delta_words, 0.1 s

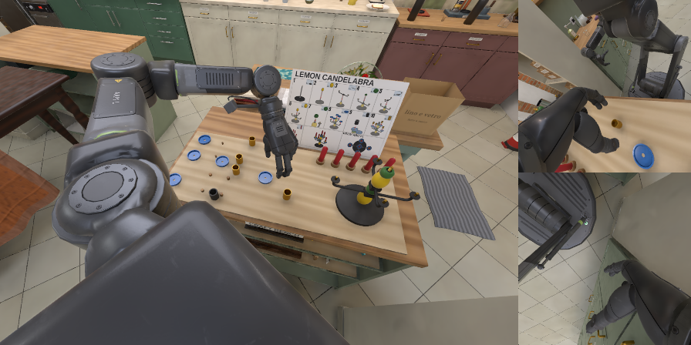R 246 717 -245, -47 48 -74, 42 86 30, 96, tips 15 -12 123, 24 105 124, 6 106 125, -10 40 66, -21 39 60. L 46 443 362, 1 100 0, -43 0 90, 69, tips 15 -5 124, 24 -88 125, 7 -89 125, -10 -40 66, -22 -39 59. Base. Head 44 53. Camera 1452, 0 80 60, 100 0 0

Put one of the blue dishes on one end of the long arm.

R right 0t500500500i499500500m500500500r500500500l499500501 L left 55 down 20 away 9 cw 4 open 1t500500500i500500500m500500500r500500500l500500499 B500500500
